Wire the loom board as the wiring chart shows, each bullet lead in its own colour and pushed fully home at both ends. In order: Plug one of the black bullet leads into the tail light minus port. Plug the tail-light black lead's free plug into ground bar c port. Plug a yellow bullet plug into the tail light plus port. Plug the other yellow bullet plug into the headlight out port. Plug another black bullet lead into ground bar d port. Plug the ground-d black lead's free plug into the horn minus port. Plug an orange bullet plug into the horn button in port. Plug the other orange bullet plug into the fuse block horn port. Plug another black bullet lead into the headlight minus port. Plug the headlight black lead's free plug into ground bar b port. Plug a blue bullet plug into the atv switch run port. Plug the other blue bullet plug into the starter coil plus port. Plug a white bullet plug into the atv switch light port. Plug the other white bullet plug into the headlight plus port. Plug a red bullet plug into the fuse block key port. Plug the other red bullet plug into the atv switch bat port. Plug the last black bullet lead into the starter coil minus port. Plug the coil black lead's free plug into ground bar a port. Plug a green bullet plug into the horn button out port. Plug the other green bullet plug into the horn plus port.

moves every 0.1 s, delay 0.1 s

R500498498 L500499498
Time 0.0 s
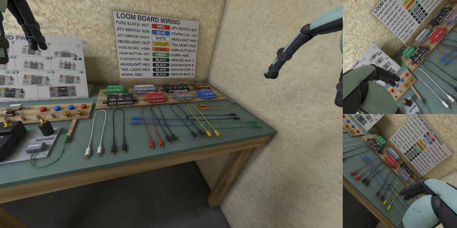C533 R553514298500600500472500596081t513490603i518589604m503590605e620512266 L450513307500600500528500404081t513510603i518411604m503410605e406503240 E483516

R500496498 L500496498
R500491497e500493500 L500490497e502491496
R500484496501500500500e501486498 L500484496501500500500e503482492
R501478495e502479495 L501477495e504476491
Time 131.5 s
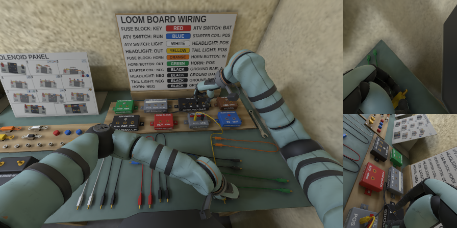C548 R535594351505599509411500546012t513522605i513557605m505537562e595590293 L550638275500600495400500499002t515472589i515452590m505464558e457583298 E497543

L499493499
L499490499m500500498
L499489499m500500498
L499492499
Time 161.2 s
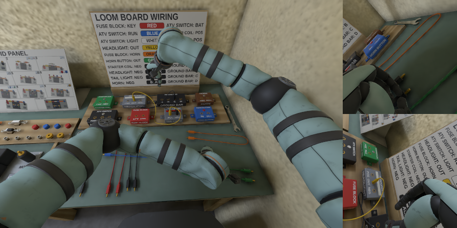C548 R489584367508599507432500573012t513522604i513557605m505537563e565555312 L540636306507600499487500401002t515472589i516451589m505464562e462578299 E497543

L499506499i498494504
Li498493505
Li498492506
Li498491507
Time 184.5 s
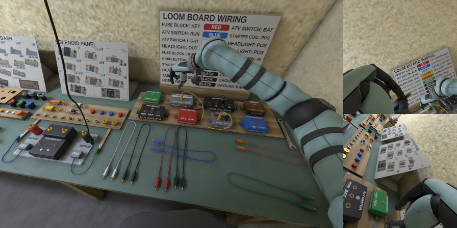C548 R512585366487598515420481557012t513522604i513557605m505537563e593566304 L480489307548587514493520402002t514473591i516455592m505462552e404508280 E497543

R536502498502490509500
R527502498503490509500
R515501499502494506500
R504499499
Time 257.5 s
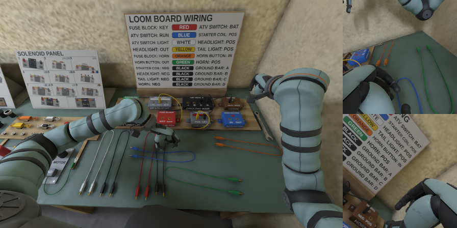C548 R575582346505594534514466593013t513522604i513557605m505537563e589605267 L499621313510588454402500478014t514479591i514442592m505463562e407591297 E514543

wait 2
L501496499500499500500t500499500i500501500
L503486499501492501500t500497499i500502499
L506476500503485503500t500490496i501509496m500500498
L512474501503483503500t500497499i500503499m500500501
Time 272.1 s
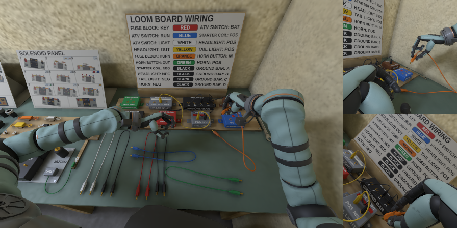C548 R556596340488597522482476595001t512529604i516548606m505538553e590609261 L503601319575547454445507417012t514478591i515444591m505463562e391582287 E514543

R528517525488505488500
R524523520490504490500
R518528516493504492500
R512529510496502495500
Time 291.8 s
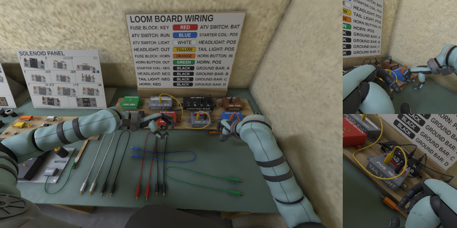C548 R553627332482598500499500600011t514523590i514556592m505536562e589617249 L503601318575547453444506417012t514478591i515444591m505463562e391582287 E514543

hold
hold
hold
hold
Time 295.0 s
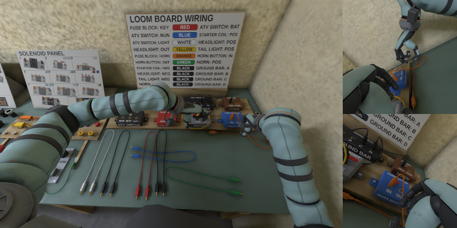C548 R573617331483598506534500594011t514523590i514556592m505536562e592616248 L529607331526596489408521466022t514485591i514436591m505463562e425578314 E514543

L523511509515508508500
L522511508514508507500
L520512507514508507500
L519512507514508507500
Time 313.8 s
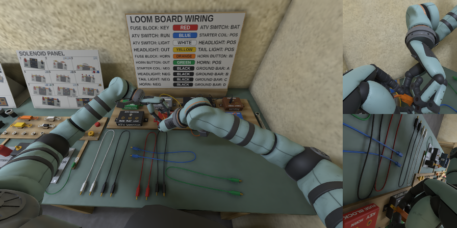C548 R498609336492565575410527467000t515529590i516547591m505538552e586586282 L496604337544576452411540481012t512479605i513444605m505464562e412593299 E514543

L502498496t500495500
Lt500495500i500504500
Lt500495500i500504500
Lt500495500i500504500
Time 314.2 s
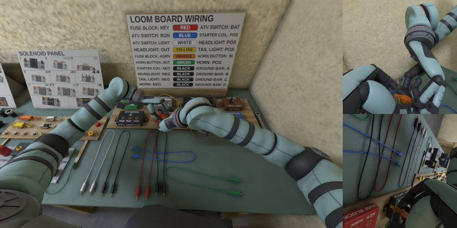C548 R498609336492565575410527467000t515529590i516547591m505538552e586586282 L496604336544576452411540481005t513473605i513447605m505464562e412593299 E514543

Lt500495500i500499500
Lt500495500
Lt500497499i500504499
Lt501493498i501510498m500500499
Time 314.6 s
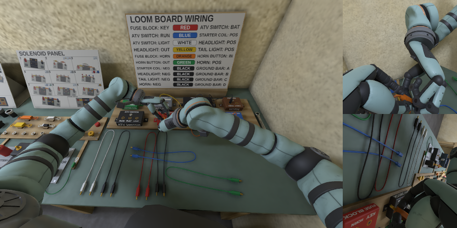C548 R498609336492565575410527467000t515529590i516547591m505538552e586586282 L496604336544576452411540481001t513469605i513447605m505464562e412593299 E514543

Lt501489496i502514496m500500497
Lt501488495i502514495
Li502514495m500500497
Lm500500497
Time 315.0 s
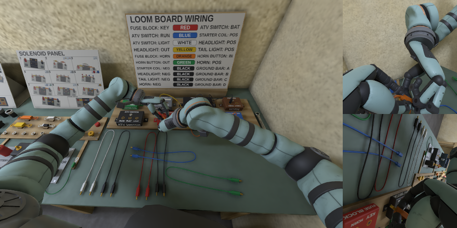C548 R498609336492565575410527467000t515529590i516547591m505538552e586586282 L496604336544576452411540481000t513469604i513450605m505463559e412593299 E514543

hold
Lm500500497
hold
hold
Lm500500498
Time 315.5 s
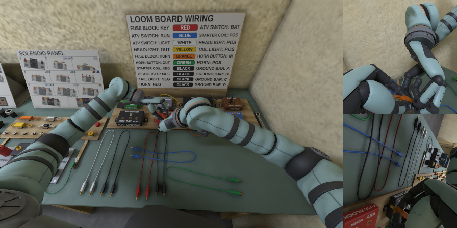C548 R498609336492565575410527467000t515529590i516547591m505538552e586586282 L496604336544575452411540481000t512469604i513450605m506463555e412593299 E514543

Li502513496
Lt501493497i501508497m500500501
Lt500502499i500500499m500502503
Lt501508501i500494500m500500505
Lt501509501i500494500m500500504
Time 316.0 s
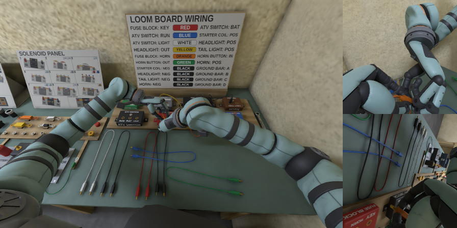C548 R498609336492565575410527467000t515529590i516547591m505538552e586586282 L496604336544576452411540481001t512470604i513449605m506464556e412593299 E514543

Lt501508501i500494500m500500504
Lt500504500i500497500m499500504
Li500499500m499499505
Lm499499505
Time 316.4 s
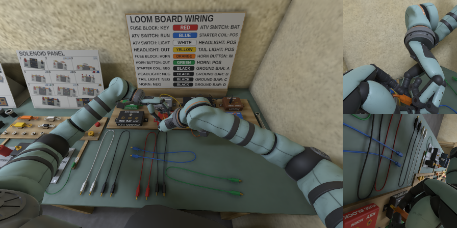C548 R498609336492565575410527467000t515529590i516547591m505538552e586586282 L496604336544575452411540481012t513478605i513443605m505464560e412593299 E514543

Lm500499505
Lm500499504
hold
hold
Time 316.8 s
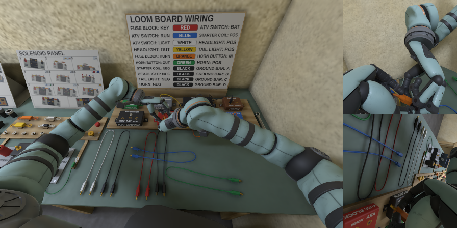C548 R498609336492565575409527467000t515529590i516547591m505538552e586586282 L496604336544575452411540481012t513478604i513443605m505463565e412593299 E514543

hold
L499494499506499502500
L498492500512498503500
L501496498510499502500m501500500
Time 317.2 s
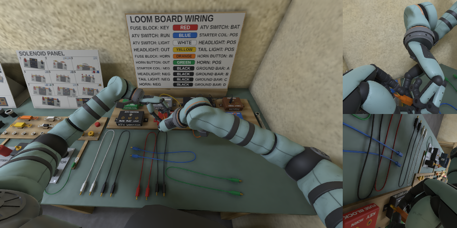C548 R498609336492565575409527467000t515529590i516547591m505538552e586586282 L495603337544579457410540483013t513478604i513443605m505463565e411593299 E514543

L503502496m500500499
L503503497m500500498
Lm500500498
Lm500500498
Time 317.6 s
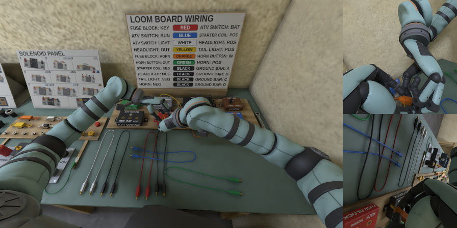C548 R498609336492565575410527467000t515529590i516547591m505538552e586586282 L496604337543582462410540485012t513478604i513443605m505463564e410593298 E514543

Lm500501498
hold
hold
hold
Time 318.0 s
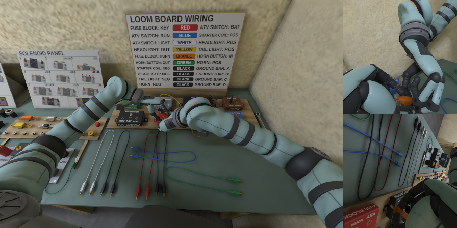C548 R498609336492565575410527467000t515529590i516547591m505538552e586586282 L496604336543582462410540485012t513478604i513443605m505464562e410593298 E514543

Lt500497500i500502500
L501498499t500495500i500504500m500500501
hold
Lt500496500i500504500
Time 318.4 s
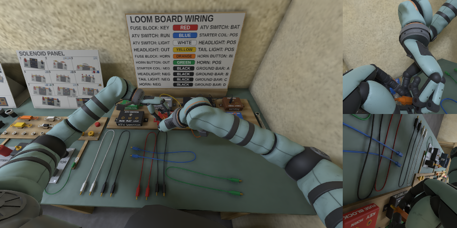C548 R498609336492565575410527467000t515529590i516547591m505538552e586586282 L496603337543582462410540485008t513475604i513445605m505464562e410593298 E514543

Lt500496500i500504500
Lt500496500i500504500
Lt499496500i500505500
Lt500496500i499500500
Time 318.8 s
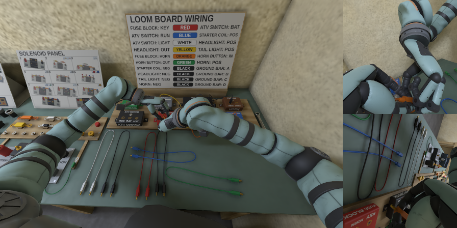C548 R498609336492565575410527467000t515529590i516547591m505538552e586586282 L496603337543582462410540485002t513471605i513449606m505464562e410593298 E514543

Lt500496499i501505499
Lt501491497i502510497m500500498
Lt501487495i503515495m500500497
Li502514495
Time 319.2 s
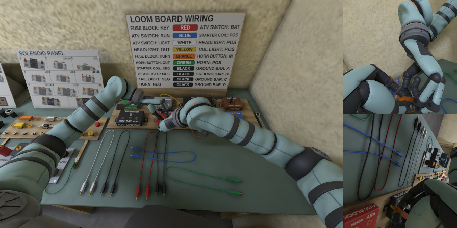C548 R498609336492565575410527467000t515529590i516547591m505538552e586586282 L496603337543582462410540485000t513470605i514450606m505464561e410593298 E514543

Lm500500497
Lm500500497
hold
hold
Lm500500497
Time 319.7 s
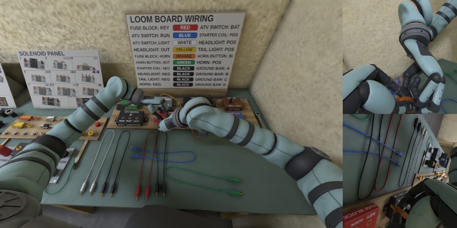C548 R498609336492565575410527467000t515529590i516547591m505538552e586586282 L496603337543582462410540485000t513469604i513450606m505463557e410593298 E514543

hold
hold
Lm500500498
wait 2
Rt501510495i502490494 Lm500499499
Rt500499500i500499500
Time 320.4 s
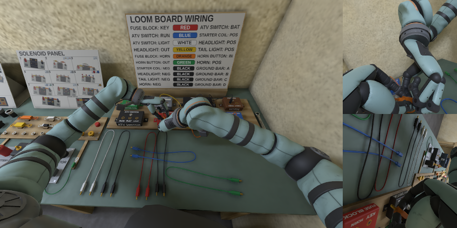C548 R498609336492565575410527467000t515529590i516547591m505538552e586586282 L496603337543582462410540485000t513469604i513450606m505463554e410593298 E514543

Ri500501500
Rt500499500i500501500
Rt500499499i500502499
Rt500498499i500502499
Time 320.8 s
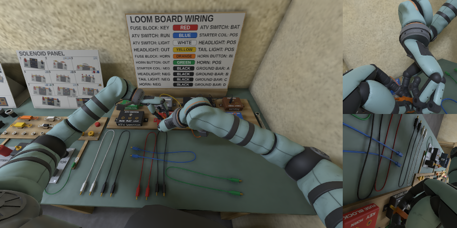C548 R498609336492565575410527467003t514527591i515549591m505538552e586586282 L496603337543582462410540484000t513469604i513450606m505462553e410593298 E514543

Rt500493501i499508500m500499504
Rt500494500i499509500m500500505
Rt500497500i499506500m500500506
Rm500500505
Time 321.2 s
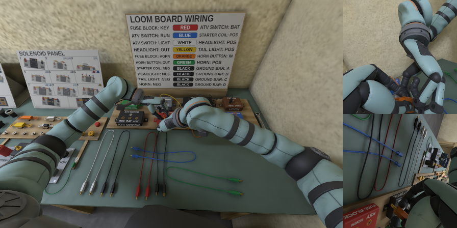C548 R498609336492565575410527467011t514522591i515555591m505537555e586586282 L496604337543582462410540485000t513469604i513450606m505462553e410593298 E514543

Ri500499500m500500505
Ri500499501
Rm500500502
hold
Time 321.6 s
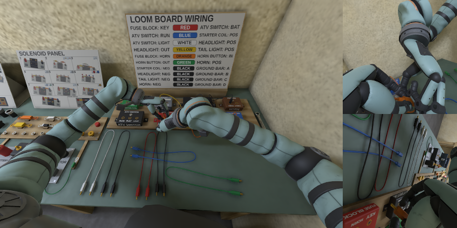C548 R498609336492565575410527467012t514522590i514557591m505537562e586586282 L496604337543582462410540485000t513469604i513450606m505462553e410593298 E514543

R502498495 L500493501501500502500
R504498489 L499485504504499504500
R506497482 L499480507508499507500
R507496475 L500480510510499509500
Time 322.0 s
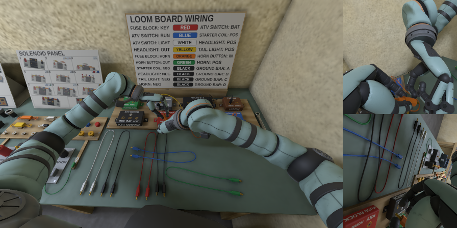C548 R499608333492565575410527467012t514522590i514557592m505537562e587587282 L495600338540585466408537485000t513469604i513450606m505462553e410590299 E514543

R507493469 L503483513512499511500e506482515
R506489464 L505489515513498512500
R504486461 L507495515513498512500
R503484460 L507501515513499512500
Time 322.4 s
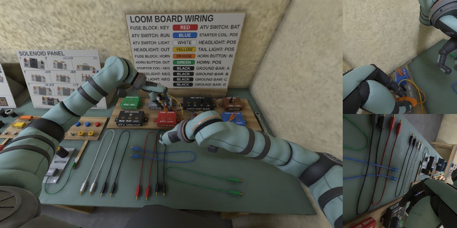C548 R501605319492565575409527467012t514522590i514557592m505537562e592587279 L496595345525595483403523489000t513469604i513450606m505462553e411582306 E514543

R501486469e503498500 L508507515513499512500
R500493485 L508514513513498512500
L508521511513498511500
L507528509511499509500
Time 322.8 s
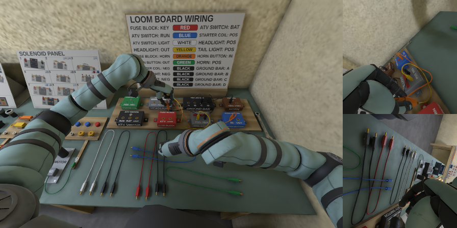C548 R502601309492565575409527467012t514522590i514557592m505537562e594587279 L499600353507600502401507490000t513469604i513450606m505462553e416579310 E514543

R501498499 L506531506507499506500
L503530503504500503500
L501522501
L500509499
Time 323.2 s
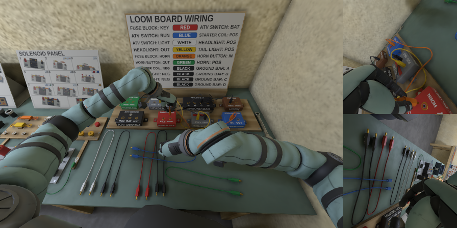C548 R502601309492565575410527467012t514522590i514557592m505537562e594586279 L500614356499599511401500490000t513469604i513450606m505462553e420584309 E514543

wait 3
L501498499
hold
L501498499
hold
L501498499
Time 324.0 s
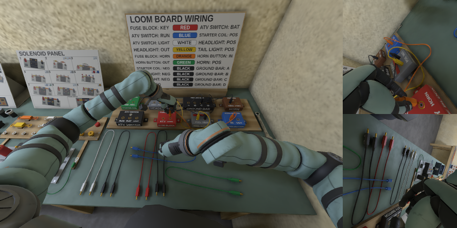C548 R502601309492565575410527467012t514522590i514557592m505537562e594586279 L500615356499599511401500490000t513469604i513450606m505462553e420586309 E514543

hold
hold
L500502500
L500506501
L500506500
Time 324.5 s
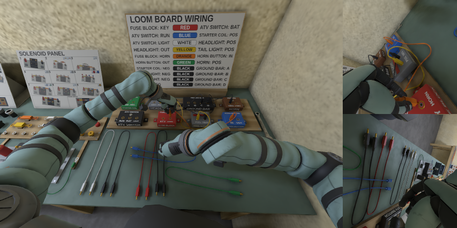C548 R502601309492565575410527467012t514522590i514557592m505537562e594586279 L500616357499599511401500490000t513469604i513450606m505462553e420586309 E514543

L500504499
L500503499
L500503499
L500504499
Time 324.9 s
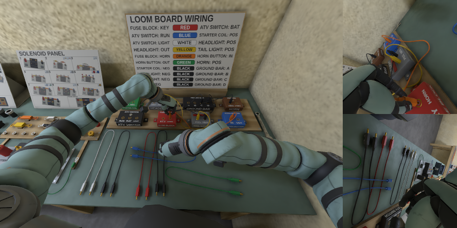C548 R502601309492565575410527467012t514522590i514557592m505537562e594586279 L500619357499599511401501490000t513469604i513450606m505462553e421587308 E514543

L500504499
R500499499 L500503499
hold
hold
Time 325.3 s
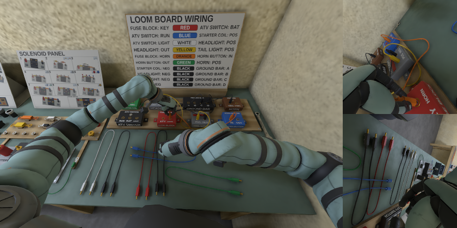C548 R502601310492565575410527467012t514522590i514557592m505537562e594586279 L500620357499599511401501490000t512469604i513450606m505462553e421588308 E514543

L500504498t503485495i503516494
L500508497t504476489i505525488m500500501
L500510497t505470484i506530483
L499512498m499500500
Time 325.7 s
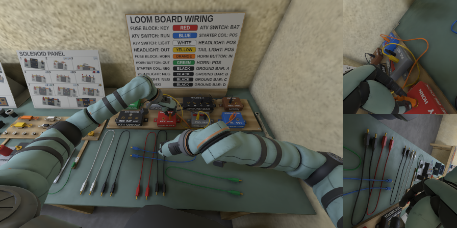C548 R502601310492565575410527467012t514522590i514557592m505537562e594587279 L500621357500599511401501490000t512468604i513451605m505462553e421588308 E514543

L499511500m500500499
Lt505471485i506530483
L500501499
L501496499
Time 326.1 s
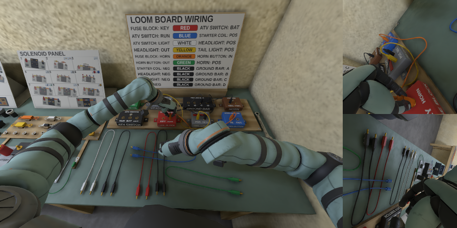C548 R502601310492565575410527467012t514522590i514557592m505537562e594587280 L500622357500599511401501490000t512468604i514451605m505462553e421589308 E514543

L501496499
L501495499
hold
hold
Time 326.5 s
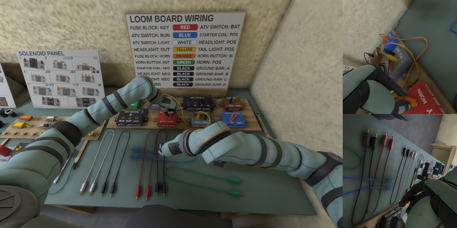C548 R502601309492566575410527467012t514522590i514557592m505537562e594586279 L500621356499599511401500490000t512468604i514451605m505462553e421588307 E514543

hold
R500497497493503501500 Lt503477489i504524488
R499496495487506502500t500503500i500497499 Lt501492497i501509497
R498498492485507502500t500501501i500499500 Lt500501500i500499500
R497502488485507501500 Lt500501500
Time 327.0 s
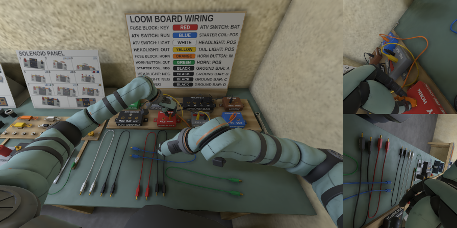C548 R501601308494572569408522469012t514522590i514556592m505537562e593584280 L500621356499599511401500490000t512469604i514451606m505462553e421588307 E514543

R496506484485506501500 Lt500501500i500498500
R496509482485506502500 L500497498t500501500i500498500
R496512481485507502500 L500493498t500506500i499495500m500500501
R496515480485507501500e495512496 L500487499t501508500i500494500m500500502
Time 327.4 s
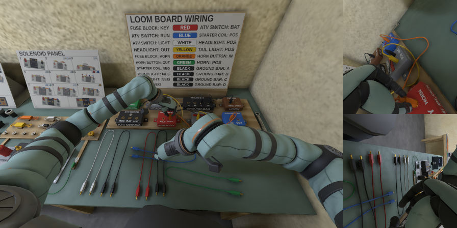C548 R500604302498586551404514474010t514523591i514556592m505537562e591583282 L501620356499599511401501490003t512471604i513448606m505462553e421588308 E514543

R496516479485507501500 L500482499t501506500i500496500m500501506
R495517479486507502500 L500478498i500499500m500500505e501492505
R495519480485507502500 L501475498m500500505e502490506
R496519481485507502500 L501475499m500500502e501488507
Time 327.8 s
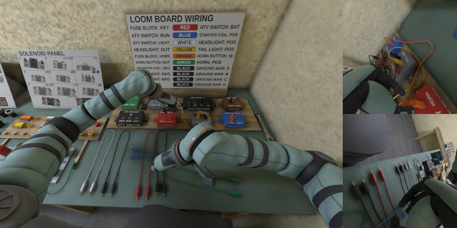C548 R498612293501595530402507482011t514523591i514556592m505537562e589589280 L500613356499599511401500490012t512478604i513443606m506463557e420585309 E514543

R497519483485507501500 L501484499m500500502e501492505
R497519485486506501500 L500494499m500500502e501498502
R498520488489505502500
R499520491492504501500 Lm500500502
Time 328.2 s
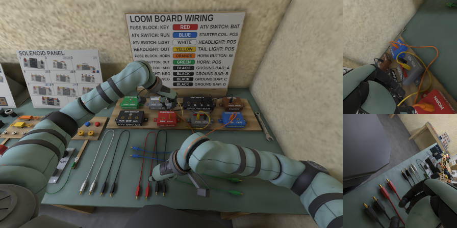C548 R496621285501600507400502492011t514523591i514556592m505537562e588595276 L500607356499599511401500490012t513478604i513444606m506463560e420581311 E514543

R500512494 L501498498
R500503497499500500500
Lm500500501
hold
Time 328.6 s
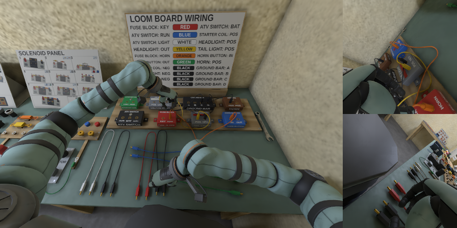C548 R495627282500600500400500495011t514523591i514556592m505537562e588599272 L500606356499599511401500490012t513478604i513444606m506463562e420581311 E514543

hold
hold
R501509497
R502518495
R502517495
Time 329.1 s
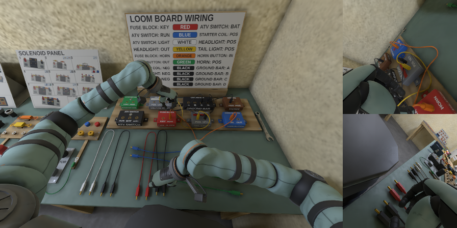C548 R495629282500600500400500495011t514523591i514556592m505537562e588600271 L500606356499599511401500490012t513478604i513444606m506463562e420581311 E514543

R501513497
R500510498
R501506499
R502503499
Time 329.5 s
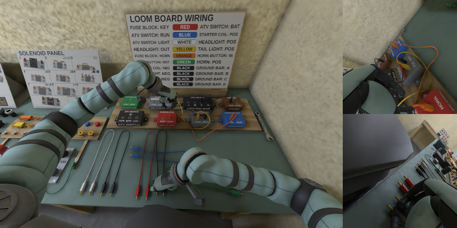C548 R496636281500600500400500495011t514523591i514556592m505537562e588604268 L500606356499599511401500490012t513478604i513444606m506463562e420581311 E514543

R504502499
R505502499
R505503499
R505503500
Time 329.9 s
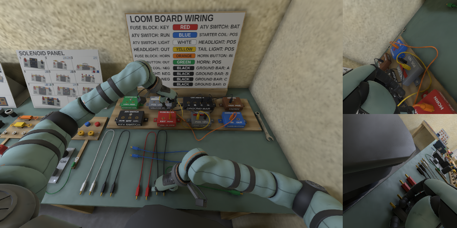C548 R497636281500600500400500495011t514523591i514556591m505537562e590604267 L500607356499599511401500490012t513478604i513444606m506463562e420581311 E514543

R505503500
R506503500
R505503500
Re500503496
